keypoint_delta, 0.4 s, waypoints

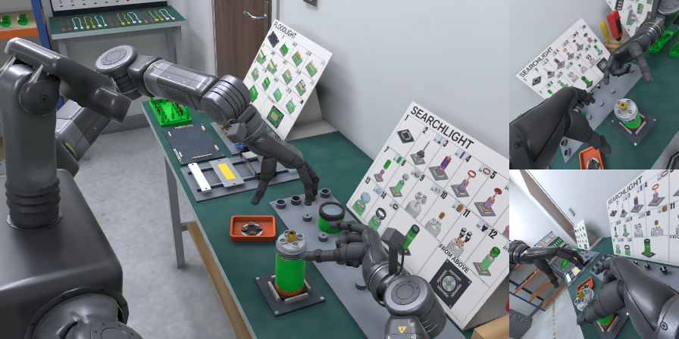R 122 568 676, -80 26 53, 55 0 83, 61, tips 15 -7 124, 15 94 126, 6 43 75, -10 40 66, -22 40 59. L 52 550 778, 0 99 -12, -100 0 -3, 90, tips 15 7 124, 21 -96 125, 4 -100 125, -13 -100 122, -28 -101 104. Base. Camera 1533, 0 53 85, 100 0 0

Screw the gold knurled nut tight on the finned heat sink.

R500500501514500520486500479t500517490i501480482m500500500r500500500l500500499 L502525543520479430482479428t500489501i500507500m500511500r500511500l500510505 B500500500
